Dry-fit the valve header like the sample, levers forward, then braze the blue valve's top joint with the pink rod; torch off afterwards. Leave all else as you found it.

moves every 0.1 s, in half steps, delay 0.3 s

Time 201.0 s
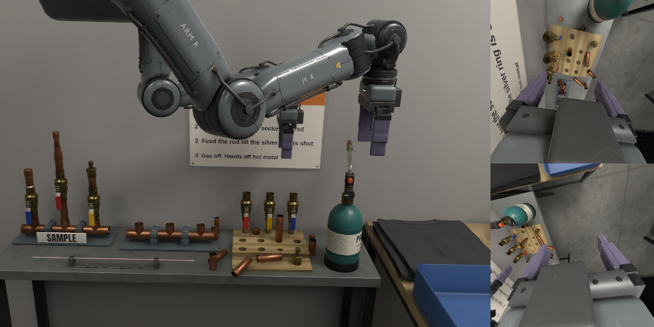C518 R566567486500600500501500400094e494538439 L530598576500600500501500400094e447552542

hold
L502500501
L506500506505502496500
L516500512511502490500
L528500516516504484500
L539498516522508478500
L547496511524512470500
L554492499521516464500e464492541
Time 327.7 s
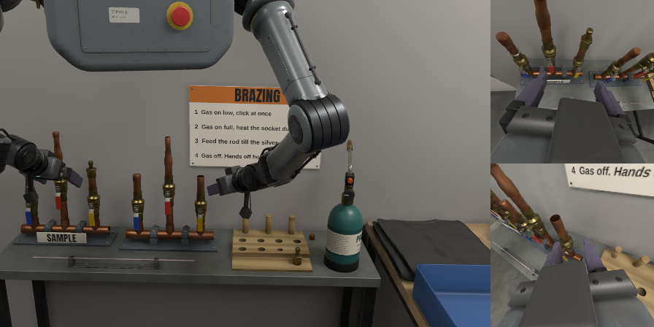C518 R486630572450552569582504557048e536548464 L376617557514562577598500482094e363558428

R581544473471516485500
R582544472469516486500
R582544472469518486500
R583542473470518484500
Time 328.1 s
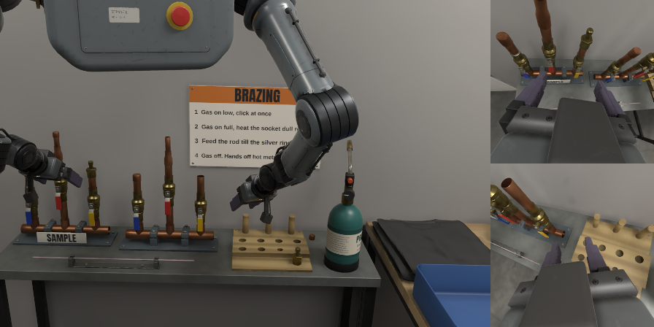C518 R504639566464571561589506545048e539545463 L376617557514562577598500482094e363558428

R580542471471516485500
R581542473471516485500
R580542471470516484500
R577538471471516485500
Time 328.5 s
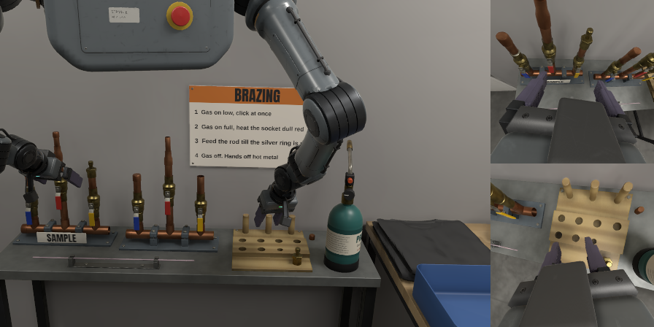C518 R523649559480586546595505532048e543545465 L376617557514562577598500482094e363558428

R563530477478512490500
R542522483483508493500
R521512492
R505502499497502498500
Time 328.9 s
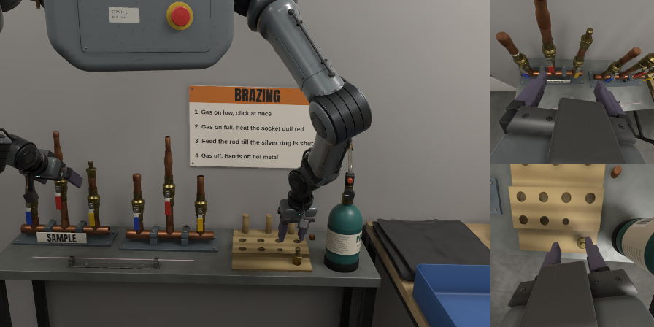C518 R539657553493595529598501520048e546546470 L376617557514562577598500482094e363558428

hold
hold
R499516502
R498532503
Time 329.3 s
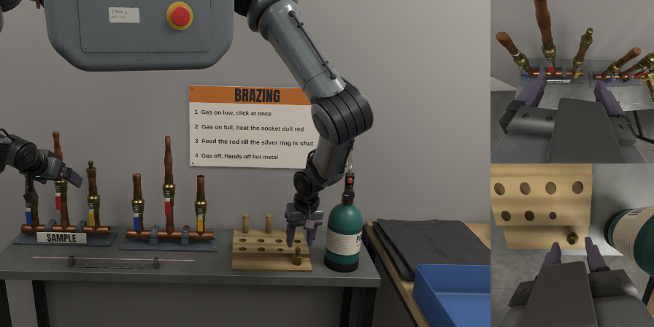C518 R542658552496597525598500518048e547547471 L376617557514562577598500482094e363558428

R499540506
R499542506
R499538506
R498532503
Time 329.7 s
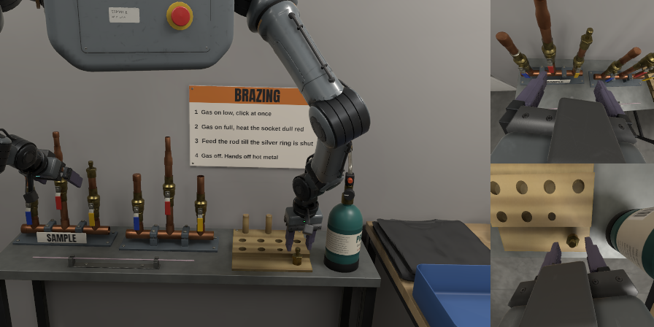C518 R542664553496597525598500518048e546550474 L376617557514562577598500482094e363558428

R501518503
hold
hold
R499500497500500500460
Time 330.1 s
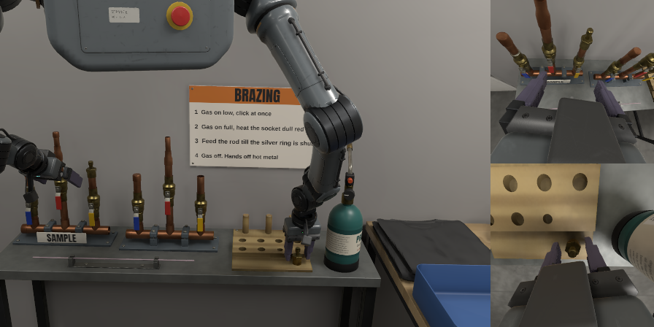C518 R541671554496597525598500518048e544553478 L376617557514562577598500482094e363558428

R499500497500500500460
R500500500500500500460
hold
R500500500500500500463
hold
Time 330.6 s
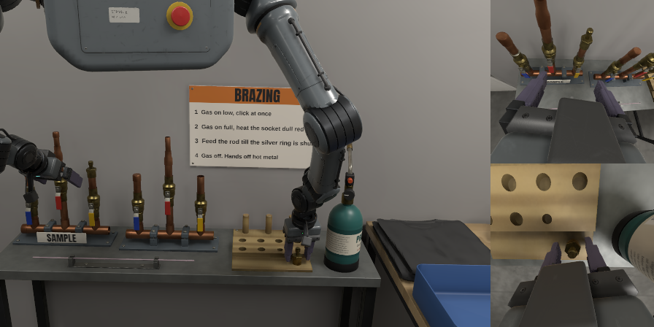C518 R541671554496597525598500518045e544553478 L376617557514562577598500482094e363558428

hold
hold
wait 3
R496478502
R488456505
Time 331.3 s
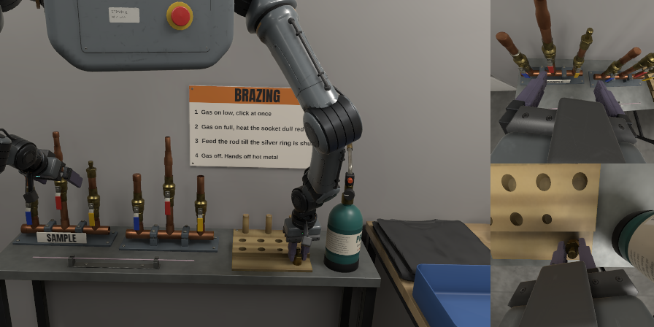C518 R541671554496597525598500518026e544553478 L376617557514562577598500482094e363558428

R470440512500502500500
R448430521500504500500
R435426524500506500500
R433426523500506500500
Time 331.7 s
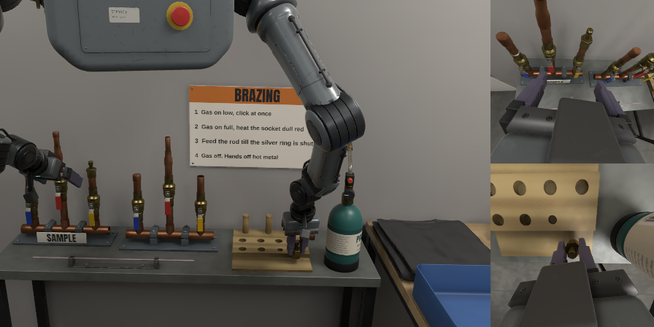C518 R538663555496597525598500518026e544551474 L376617557514562577598500482094e363558428

R433430523500504500500
R431430527502504501500
R427432529501506503500
R425436528499506502500
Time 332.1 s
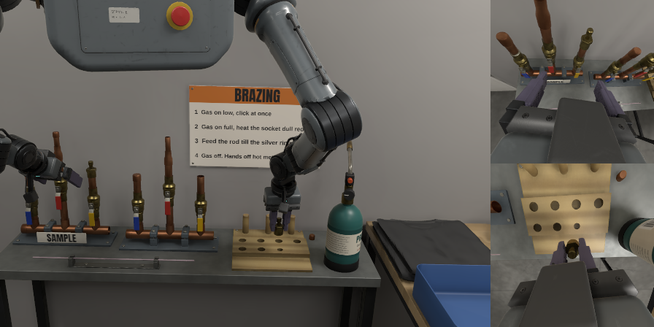C518 R524646560497597525599499514026e541550470 L376617557514562577598500482094e363558428

R425440528500506500500
R423442529500504500500
R422446530500504500500
R419448531500506500500
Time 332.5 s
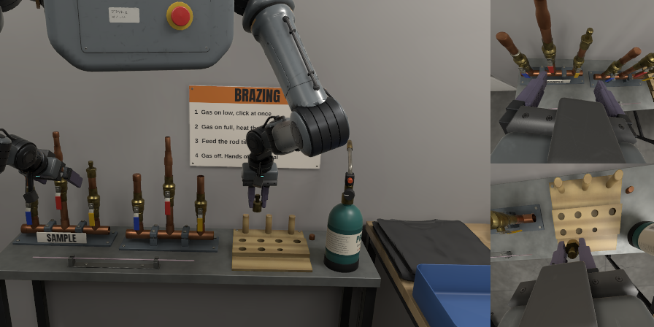C518 R507632566498597526600500509026e535554471 L376617557514562577598500482094e363558428

R417450530500506500500
R417454530500504500500
R416456532500504500500
R417460530500506500500
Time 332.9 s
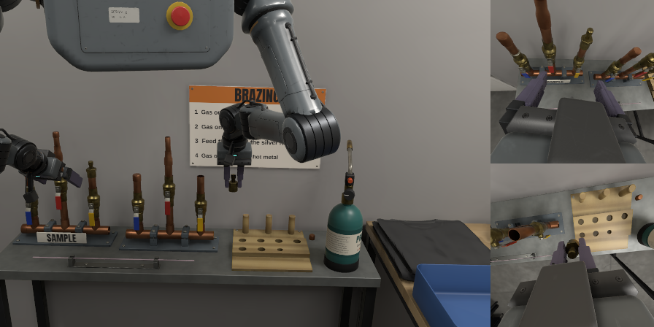C518 R489620573499597526600500505026e535560481 L376617557514562577598500482094e363558428

R435470524
R455478518499502502500
R477490507
R492498502
